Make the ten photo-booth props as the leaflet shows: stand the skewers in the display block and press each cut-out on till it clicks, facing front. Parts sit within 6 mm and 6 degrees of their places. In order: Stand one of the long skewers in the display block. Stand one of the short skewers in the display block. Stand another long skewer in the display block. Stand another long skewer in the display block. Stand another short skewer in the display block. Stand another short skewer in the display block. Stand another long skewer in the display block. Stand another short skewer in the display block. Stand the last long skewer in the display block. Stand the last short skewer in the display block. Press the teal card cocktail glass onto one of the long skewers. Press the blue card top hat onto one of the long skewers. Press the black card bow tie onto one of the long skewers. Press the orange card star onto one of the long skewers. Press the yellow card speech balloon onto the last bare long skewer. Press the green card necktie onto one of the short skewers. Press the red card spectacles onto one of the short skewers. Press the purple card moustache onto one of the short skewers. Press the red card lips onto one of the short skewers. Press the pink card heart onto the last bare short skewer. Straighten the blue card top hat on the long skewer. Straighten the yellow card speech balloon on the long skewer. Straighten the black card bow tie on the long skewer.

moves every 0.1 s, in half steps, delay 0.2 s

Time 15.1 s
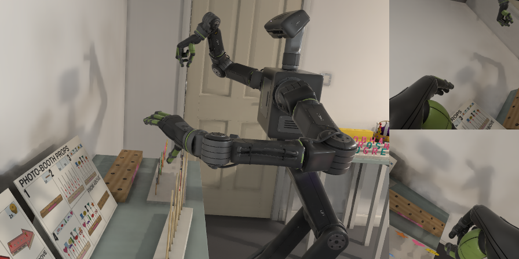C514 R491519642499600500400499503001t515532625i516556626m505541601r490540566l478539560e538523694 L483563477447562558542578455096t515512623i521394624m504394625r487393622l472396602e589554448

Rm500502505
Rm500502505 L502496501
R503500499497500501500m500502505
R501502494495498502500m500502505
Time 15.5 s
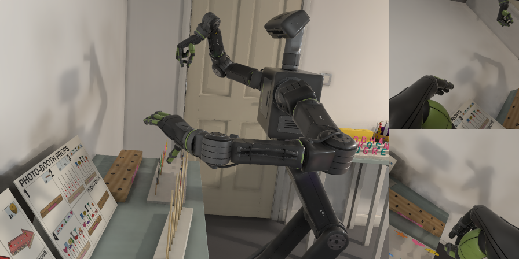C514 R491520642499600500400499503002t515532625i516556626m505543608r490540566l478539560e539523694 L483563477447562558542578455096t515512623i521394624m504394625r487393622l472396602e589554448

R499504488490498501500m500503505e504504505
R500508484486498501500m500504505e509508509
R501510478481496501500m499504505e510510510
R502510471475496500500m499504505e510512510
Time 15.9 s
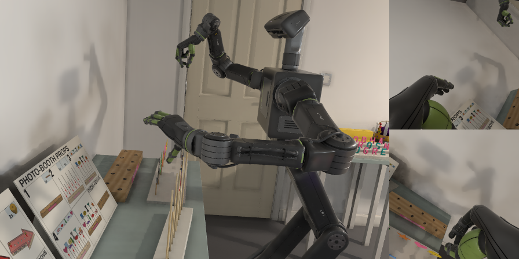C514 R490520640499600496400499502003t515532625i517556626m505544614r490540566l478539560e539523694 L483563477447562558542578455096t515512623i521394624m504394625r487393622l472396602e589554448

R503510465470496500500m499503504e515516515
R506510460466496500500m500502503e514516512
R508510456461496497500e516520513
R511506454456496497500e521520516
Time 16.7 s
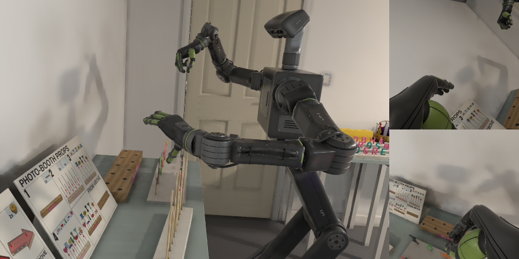C514 R492524623502588453400501497006t515532625i516556626m504550622r490540566l478539560e546530700 L483563477447562558542578455096t515512623i521394624m504394625r487393622l472396602e589554448

R531472455435502477500e532516517
R530466462432502470500e533518518
R528456469426504465500e534518516
R526446477422504458500e536514517
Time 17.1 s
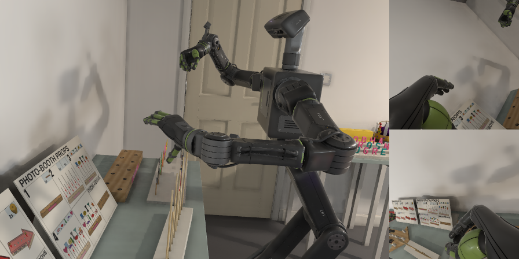C514 R498519608513553416401513493006t515532625i516556626m504550622r490540566l478538560e552534704 L483563477447562558542578455096t515512623i521394624m504394625r487393622l472396602e589554448

R520438488418504449500
R507432499412504439500
R492430514406502427500e516514504
R476432528400498415500e510512503
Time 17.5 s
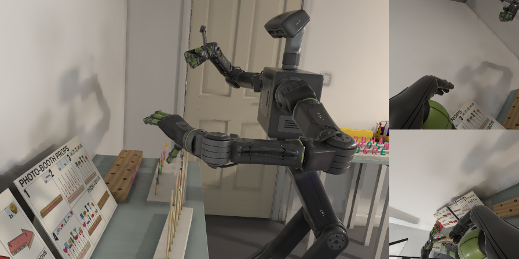C514 R504506602518493402409537481006t515532625i516556626m504550622r490540566l478538560e559538707 L483563477447562558542578455096t515512623i521394624m504394625r487393622l472396602e589554448

R452444542395494400500e502510501
R434466551392490392500
R419492554393488390500
R414524549396486390500
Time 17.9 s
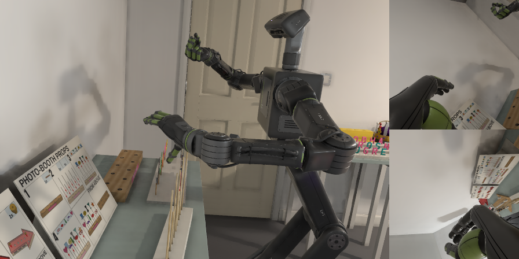C514 R497489609489425435444559442006t515532625i516556626m504550622r490540566l478538559e561540708 L483563477447562558542578455096t515512623i521394624m504394625r487393622l472396602e589554448

R416552543398488391500e477516488
R423574534402490395500e477512488
R435592524407494398500e477510488
R449608514413496401500e478514486 L504498502499500502500
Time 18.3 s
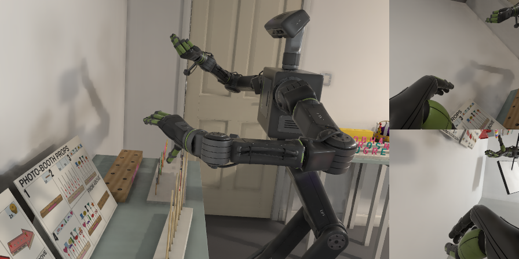C514 R475494621425434493490521403006t515532625i516556626m504550622r490540566l478538559e557544706 L483563477447562558542578455096t515512623i521394624m504394625r487393622l472396602e589554448

R466616504417502405500e480516487
R481618497424508409500e480514487
R497618489431510413500e483514489
R510612485439512419500e484514487
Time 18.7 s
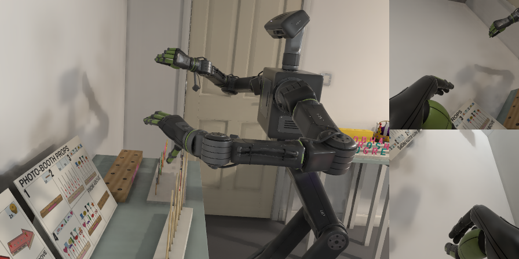C514 R462516625401498512490467406006t515532625i516556626m504550622r490540566l478538559e552547703 L483563477447562558542579454096t515512623i521394624m504394625r487393622l472396602e589554448

R523602483447516426500e484512487
R532592483456518431500e487510491
R535580482463518437500e485506490
R536568483469518444500e487506491
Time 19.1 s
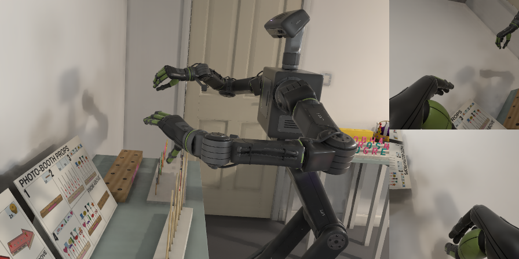C514 R464548621426568502447444436006t515532625i516556626m504550622r490540566l478538559e549550700 L483563477447562558542579454096t515512623i521394624m504394625r487393622l472396602e589554448

R537558486475516450500e490508493
R535546489480514457500e492504494
R532536492487512466500
R526526494491510475500
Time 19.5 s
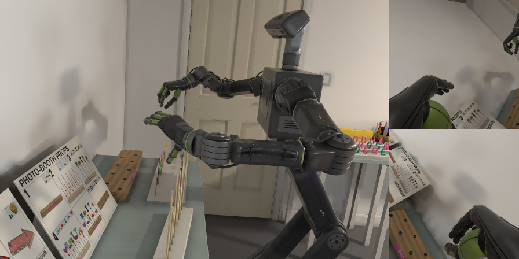C514 R471563617457590490421458456006t515532625i516556626m504550622r490540566l478538559e546552698 L483563477447562558542579454096t515512623i521394624m504394625r487393622l472396602e590554448

R518518496492506482500
R510508499495504488500
R506502501
hold
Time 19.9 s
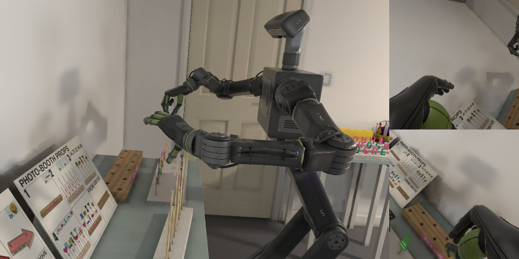C514 R478572614480596483409475467006t515532625i516556626m504550622r490540566l478538559e545553697 L483563477447562558542579454096t515512623i521394624m504394625r487393622l472396602e590554448

hold
hold
B500502503
B498510513
B495521527
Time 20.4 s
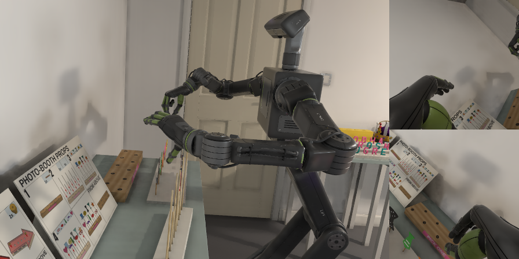C514 R479572614482597482408477468006t515532625i516556626m504550622r490540566l478538559e545553697 L483563477447562558542579454096t515512623i521394624m504394625r487393622l472396602e590554448

B492531542
B490540554
B488547563
B486552569
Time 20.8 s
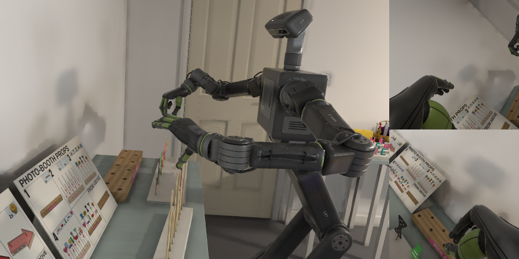C514 R478573603483597481410477463006t515532625i516556626m504550622r490540566l478538559e538553684 L489562466444562554544578456096t515512623i521394624m504394625r487393622l472396602e601554440

B486553571
B487550568
B487546562
B489540554
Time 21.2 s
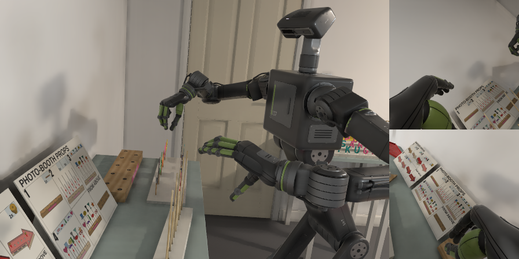C514 R482572556487597479419477445006t515532625i516556626m504550622r490540566l478538559e524553648 L520563424434562543552579466096t515512623i521394624m504394625r487393622l472396602e636554421

B492532542
B495521528
B498509513
hold
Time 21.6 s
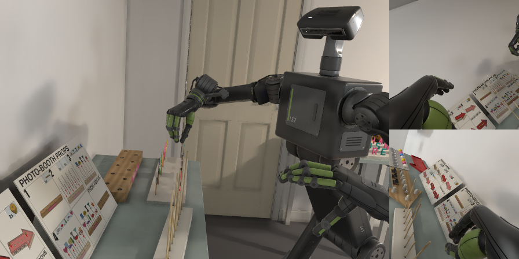C514 R495572514491597477431477431006t515532625i516556626m504550622r490540566l478538559e518553617 L558563391427562529557579477096t515512623i521394624m504394625r487393622l472396602e666554412

hold
hold
hold
hold
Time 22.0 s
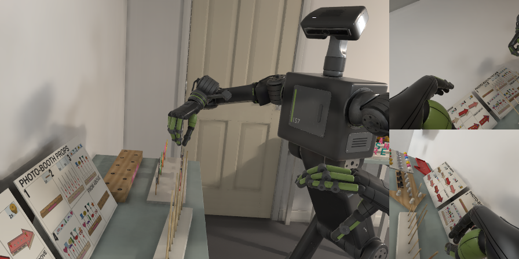C514 R495572510492597476433477430006t515532625i516556626m504550622r490540566l478538559e518553614 L561563390427562528558578478096t515512623i521394624m504394625r487393622l472396602e670554411

hold
hold
hold
L500496504
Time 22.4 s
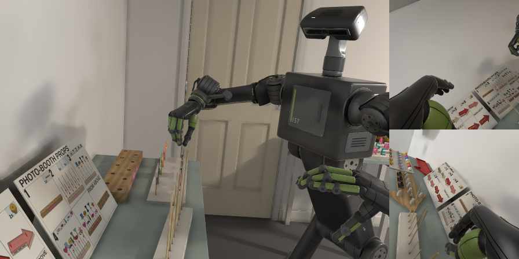C514 R496572509492597476433477429006t515532625i516556626m504550622r490540566l478538559e517553613 L562563388426562528558579478096t515512623i521394624m504394625r487393622l472396602e670554411

R501498503
hold
R502496501
hold
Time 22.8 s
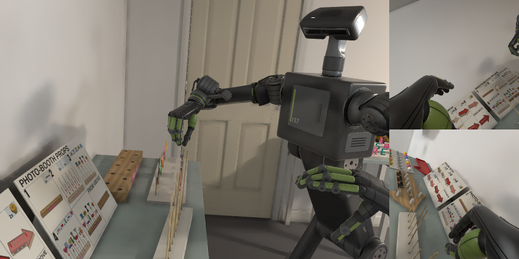C514 R496572510492597476433477429006t515532625i516556626m504550622r490540566l478538559e517553613 L561563389427562528558579478096t515512623i521394624m504394625r487393622l472396602e670554411

hold
R506512506499500502500t499499500
R512526507
R514536508
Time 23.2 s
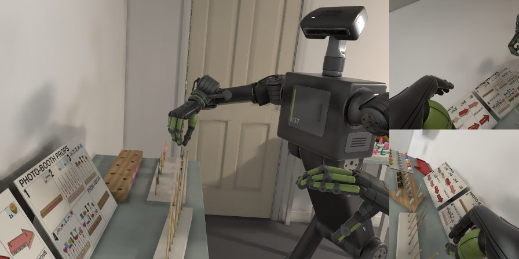C514 R496572509492597476433477429006t515532625i516556626m504550622r490540566l478538559e517553613 L562563388426562528558579478096t515512623i521394624m504394625r487393622l472396602e670554411

R512538507
R507536504
R503530504
R504524502
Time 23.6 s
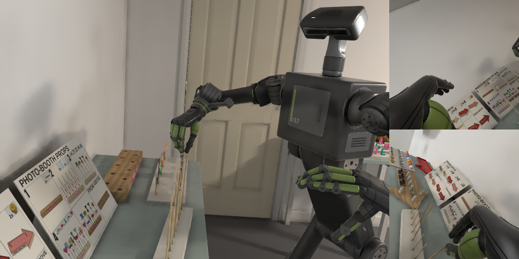C514 R498578510491597476433477429007t514531625i516556626m504550622r490540566l478538559e520556615 L562563389426562528558579478096t515512623i521394624m504394625r487393622l472396602e670554411

R504522502
R505520503
R505518503
R505510503
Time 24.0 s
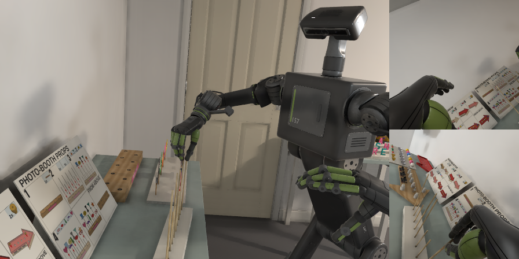C514 R499586510491597476433477430007t514531625i516556626m504550622r490540566l478538559e521559615 L562563388426562528558579478096t515512623i521394624m504394625r487393622l472396602e670554411

hold
R501498503
hold
hold
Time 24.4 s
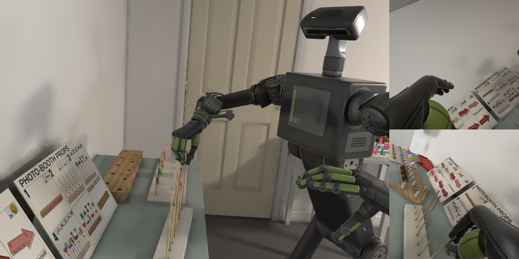C514 R499588510491597476433476430007t514531625i516556626m504550622r490540566l478538559e522561616 L562563388426562528558579478096t515512623i521394624m504394625r487393622l472396602e670554411

hold
Rt501506499
Rt501507498
Rt501507498
Rt501506499
Rt500504499
Rt500504499
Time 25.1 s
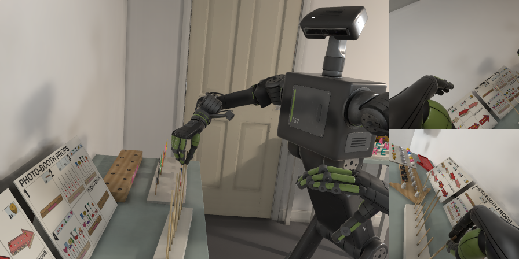C514 R499588510491597476433476430001t515537623i516556626m504550622r490540566l478538559e522560616 L562563388426562528558579478096t515512623i521394624m504394625r487393622l472396602e670554411

Rt500505499
Rt500504499
hold
Rt500502499i500498499
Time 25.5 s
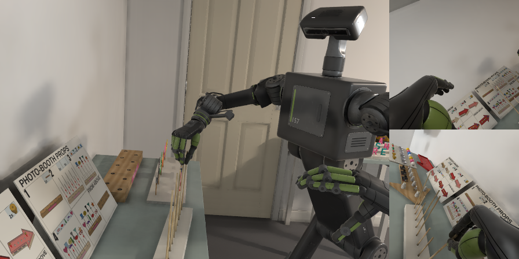C514 R499588510491597476433476430000t516540623i516556626m504550622r490540566l478538559e522560616 L562563388426562528558579478096t515512623i521394624m504394625r487393622l472396602e670554411

hold
hold
R501486498
R498472495
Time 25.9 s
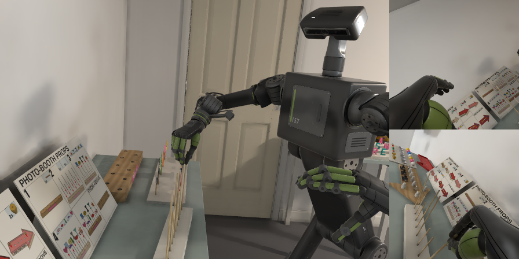C514 R499588510491597476433476430000t516541623i516557626m504551622r490540566l478538559e522560616 L562563388426562528558579478096t515512623i521394624m504394625r487393622l472396602e670554411

R494454494
R488440498500504500500
R469438515500512500500
R452442535500518500500
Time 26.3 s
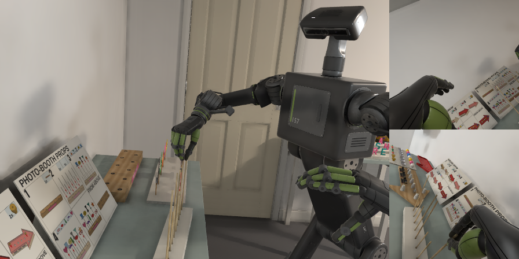C514 R499583509491597476433476430000t515541622i516557626m504551622r490540566l478538559e520559614 L562563388426562528558579478096t515512623i521394624m504394625r487393622l472396602e670554411

R440452556500520500500
R435462570500522500500e514466542
R433470578499522502500
R434478580499522502500
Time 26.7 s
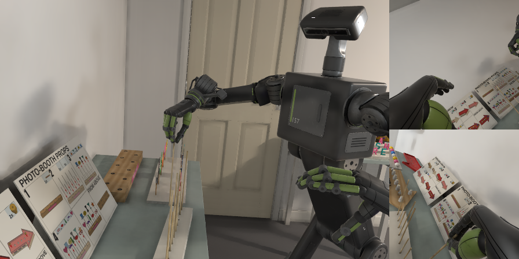C514 R489571515489597477425477438000t516541622i516557626m504551622r490540566l478538559e519553616 L562563388426562528558579478096t515512623i521394624m504394625r487393622l472396602e670554411

R439482581500522500500
R438484582500522500500
R438488585500522500500
R440490586500522500500
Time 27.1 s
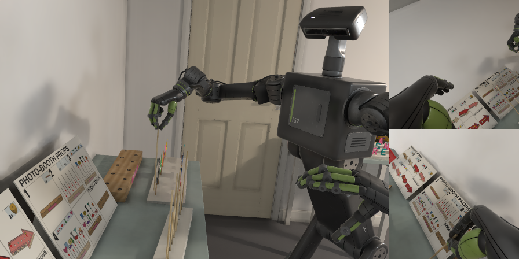C514 R474566532485597479416476451000t515541622i516557626m504551622r490540566l478538559e524547625 L562563389426562528558579478096t515512623i521394624m504394625r487393622l472396602e670554411

R440490586500522500500
R440492586500524500500
R443494585502524501500
R442494587501522503500
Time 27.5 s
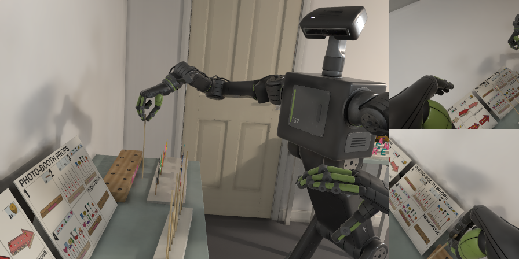C514 R460564550482597482409477466000t515541622i516557626m504551622r490540566l478538559e529544632 L562563389426562528558579478096t515512623i521394624m504394625r487393622l472396602e670554411

R444494588499522502500
R445494589500522500500e507488508
R445496589500522500500
R445496589502524501500
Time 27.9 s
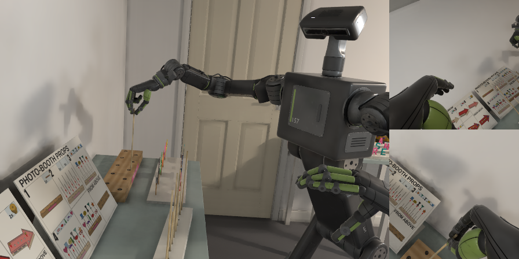C514 R447563569479597485404477482000t515541622i516557626m504551622r490540566l478538559e532542635 L562563389426562528558579478096t515512623i521394624m504394625r487393622l472396602e670554411

R447498590502524501500
R448498588501522503500
R452498590499522502500
R453498591500522500500
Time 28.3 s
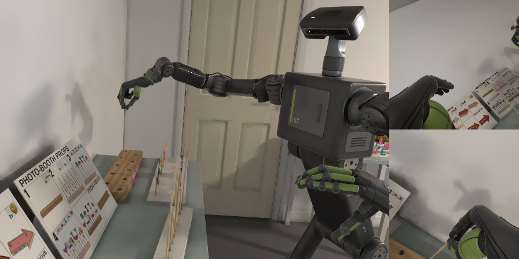C514 R436562586478597489403477497000t515541622i516557626m504551622r490540566l478538559e532541635 L562563389427562528558579478096t515512623i521394624m504394625r487393622l472396602e670554411

R463500587502522501500
R472500578502518501500
R487498559501514503500
R497498539501510503500
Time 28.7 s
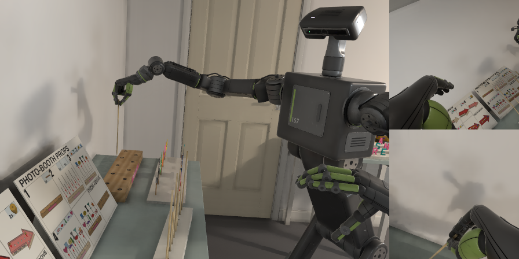C514 R425563606476597492403477513000t515541622i516557626m504551622r490540566l478538559e529542633 L561563389426562528558579478096t515512623i521394624m504394625r487393622l472396602e670554411

R502498522
hold
hold
hold
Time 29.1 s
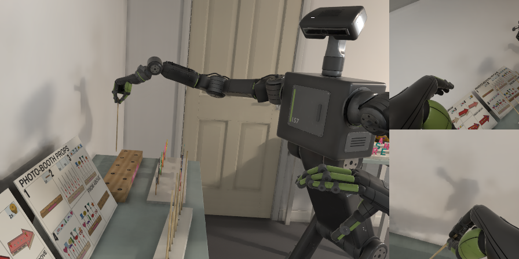C514 R422563618475597495405476522000t515541622i516557626m504551622r490540566l478538559e529541633 L561563389426562528558579478096t515512623i521394624m504394625r487393622l472396602e670554411

hold
hold
R503498499
R504496497
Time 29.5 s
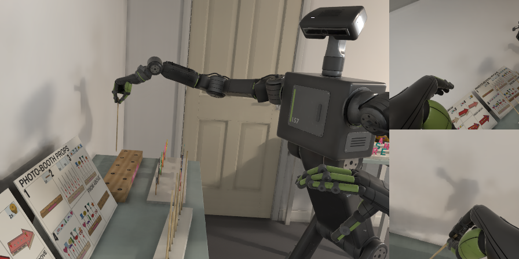C514 R421563618475597495405476522000t515541622i516557626m504551622r490540566l478538559e529541633 L561563389427562528558579478096t515512623i521394624m504394625r487393622l472396602e670554411

hold
hold
hold
R504514500499500497500
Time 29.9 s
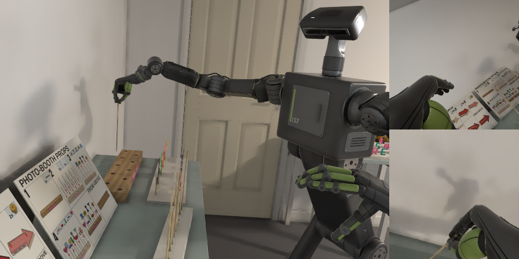C514 R422563617475597495405476522000t515541622i516557626m504551622r490540566l478538559e529541633 L561563389426562528558579478096t515512623i521394624m504394625r487393622l472396602e670554411

R506530501
R506540501
R505540503e505502507
R504536502
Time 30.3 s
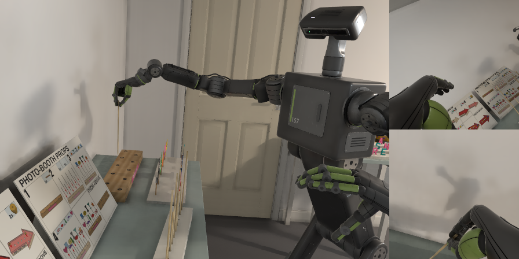C514 R422567617476597495405478522000t515541622i516557626m504551622r490540566l478538559e530542633 L561563389427562528558579478096t515512623i521394624m504394625r487393622l472396602e670554411

R504526502
R504516500
hold
hold
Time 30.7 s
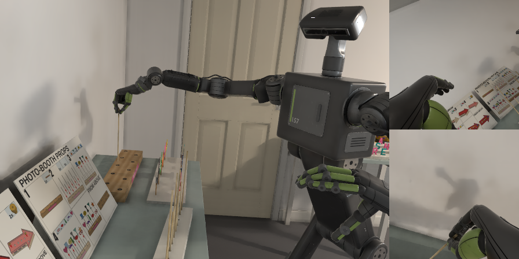C514 R423575617476597495405478522000t515541622i516557626m504551622r490540566l478538559e531543634 L561563389426562528558579478096t515512623i521394624m504394625r487393622l472396602e670554411

R502496501
R502498501
R500506500
R500516500
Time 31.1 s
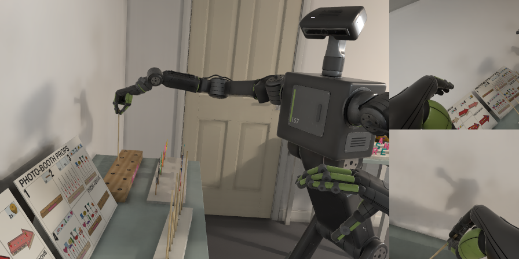C514 R423575618476597495405478522000t515541622i516557626m504551622r490540566l478538559e532543635 L561563389427562528558579478096t515512623i521394624m504394625r487393622l472396602e670554411

R502522501
R504524502
R504526502
R502524501
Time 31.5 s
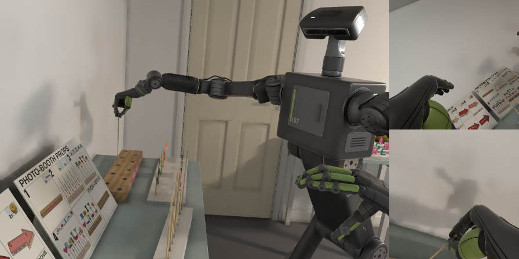C514 R422579617476597494405478522000t515541622i516557626m504551622r490540566l478538559e532544634 L561563389427562528558578478096t515512623i521394624m504394625r487393622l472396602e670554411

R502522501
R502518501
R502510501
hold
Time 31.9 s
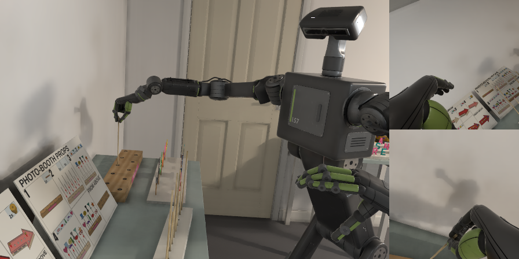C514 R423584617476597494405478522000t515541622i516557626m504551622r490540566l478538559e532546634 L561563389426562528558579478096t515512623i521394624m504394625r487393622l472396602e670554411

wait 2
Rt500498500i500501500m500498499
Rt501499499i500501500
Rt501499499i500499500
Rt501498500
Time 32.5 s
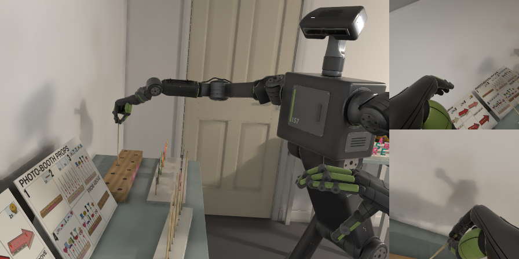C514 R422586618476597494405478522000t515541622i516557626m504550622r490540566l478538559e532546634 L561563389426562528558579478096t515512623i521394624m504394625r487393622l472396602e670554411

Rt499497501i500499500
hold
Rt499499500
Rt499498501i500501500
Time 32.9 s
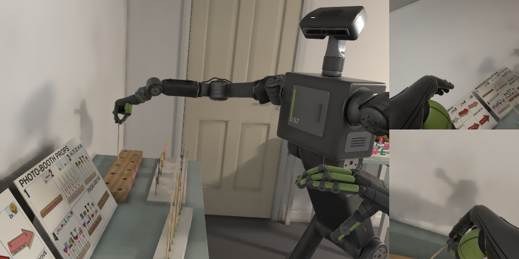C514 R422586618476597494405478522000t516538622i516556626m504549621r490540566l478538559e532546634 L561563389427562528558579478096t515512623i521394624m504394625r487393622l472396602e670554411

Rt500497501
hold
Rt500497501
hold
R502494501t499498501m500499499
R502480501
R504464497
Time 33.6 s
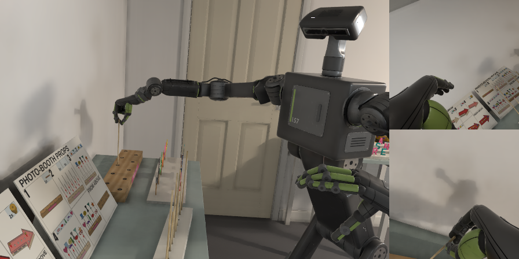C514 R422586618476597494405478522005t515533624i516556626m504549621r490540566l478538559e532546634 L561563389427562528558579478096t515512623i521394624m504394625r487393622l472396602e670554411

R513456484
R523458465501498498500
R538472441501496498500
R551488423500494500500
